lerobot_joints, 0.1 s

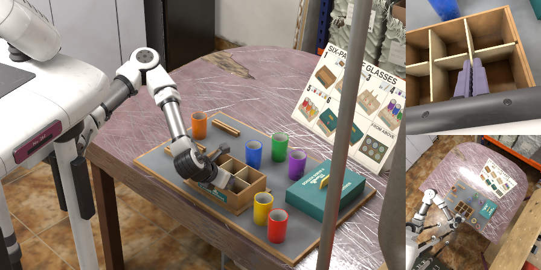R joints 1 107 104 134 128 95 -125, 543 -352 77, 71 -18 -68, -25 -97 0, 2. Torso joints 564. Base. Camera -666 -967 1175, 71 41 -57, 50 -87 -1
{"j1.pos": 1.3, "j2.pos": 106.7, "j3.pos": 104.2, "j4.pos": 134.3, "j5.pos": 127.9, "j6.pos": 94.5, "j7.pos": -125.0, "grip.pos": 2, "t1.pos": 564.2, "forward.pos": 0.0, "left.pos": 0.0, "turn_left.pos": 0.0}

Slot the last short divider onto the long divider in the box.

{"j1.pos": 1.6, "j2.pos": 106.2, "j3.pos": 104.8, "j4.pos": 134.1, "j5.pos": 128.6, "j6.pos": 94.5, "j7.pos": -125.3, "grip.pos": 0, "t1.pos": 564.2, "forward.pos": 0.0, "left.pos": 0.0, "turn_left.pos": 0.0}
